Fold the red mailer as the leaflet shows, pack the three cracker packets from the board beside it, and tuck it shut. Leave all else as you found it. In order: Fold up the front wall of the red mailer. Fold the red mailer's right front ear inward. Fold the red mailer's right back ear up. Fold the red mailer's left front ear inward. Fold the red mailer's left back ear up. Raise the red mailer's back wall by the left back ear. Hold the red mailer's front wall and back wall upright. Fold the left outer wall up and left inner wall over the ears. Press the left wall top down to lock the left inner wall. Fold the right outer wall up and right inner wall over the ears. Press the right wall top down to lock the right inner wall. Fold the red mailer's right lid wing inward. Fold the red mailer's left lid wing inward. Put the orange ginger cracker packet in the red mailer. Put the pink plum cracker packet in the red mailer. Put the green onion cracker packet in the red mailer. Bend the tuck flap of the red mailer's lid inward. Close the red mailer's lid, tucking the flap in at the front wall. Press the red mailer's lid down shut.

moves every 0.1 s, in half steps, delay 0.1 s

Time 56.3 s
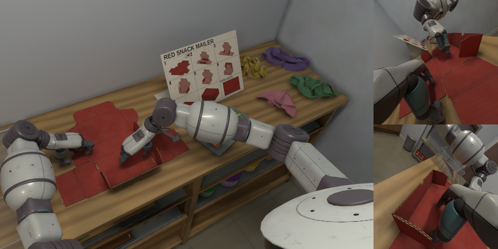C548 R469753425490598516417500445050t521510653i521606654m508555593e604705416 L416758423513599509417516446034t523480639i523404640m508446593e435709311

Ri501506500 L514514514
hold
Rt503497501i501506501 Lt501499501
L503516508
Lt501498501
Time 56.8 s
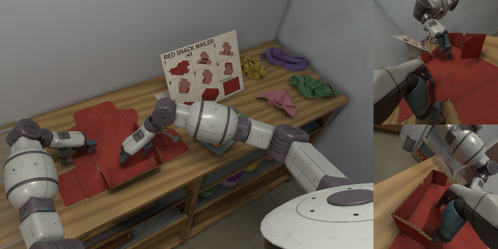C548 R468753425489598515417500445050t521510653i521605655m508555593e604705416 L418758424513599509417516446035t523481639i523404640m508446593e435709311

Rt503498501 L503514508
Rt504498501 L503506506501500496500e496500499
L501496506503500493500t501497500e495496497
Rt502501500i501500500m500500499 L501484504504500489500e495496497
Rt501505500i501495500m500500497 L501472506508500487500t501496499
Rt501510500i501491500m500499496 L505466507511500482500t501495499
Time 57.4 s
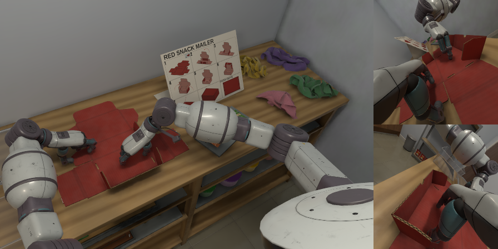C548 R468753425490598515417500445049t521510654i521605655m508555593e604705416 L418755424517598511418520447036t523482640i523404640m508446593e434708310

Rt501510500m500500496 L508464511513502480500t500495498
Rt501508500i501494500m500500496 L517464516513502478500
Rt501506500i501496500m501500496 L526468522511500480500t501494498
Rt501505500i501497500m501500496 L539484530t500495498
Rt501504500i501498500 L549500539500500498500
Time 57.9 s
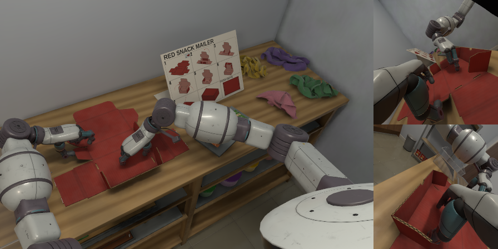C548 R468753424490598515417500445050t520509653i520604654m509555586e604705416 L421744427531593521422538449033t523478638i523404640m508446593e435709311

Ri501499501m500500499 L555518544493502507500
Rm500500502 L551536545488502514500t501502503
Rt502502500i501499500m500500503 L545546544486500516500t501507504
Rm500500504 L537552541487500518500t500512505
L534542537488500516500t499508503
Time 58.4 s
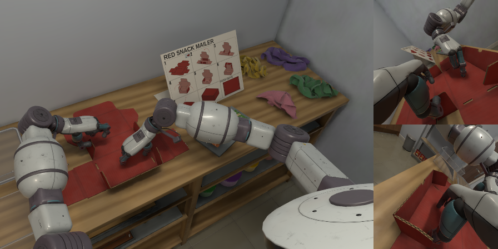C548 R469753425490598515416500445049t519511653i520606654m509555587e604705416 L434747435520597513419524447030t524476638i523404640m508446593e440709318

Ri501499501m499500503 L535538533490500516500t499506502
L532546525t500504502
L523548521t499502500
Rm500500501 L510536513t498499500e507506503
Lt499499500
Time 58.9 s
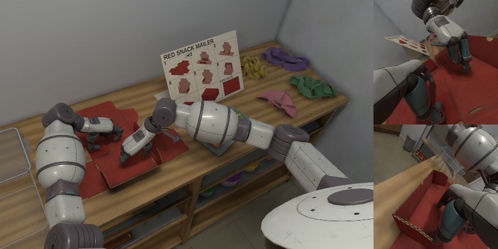C548 R469753424489598515417499445050t520510653i520605654m508554590e604705416 L441756441511599508417514446037t524483639i523404640m508446593e444709322

L501522506500500498500t499498500
Rm500500501 L501520508t499498500
L501516506t500496498i501502497
L490494500t501493495i501505495
L476470491
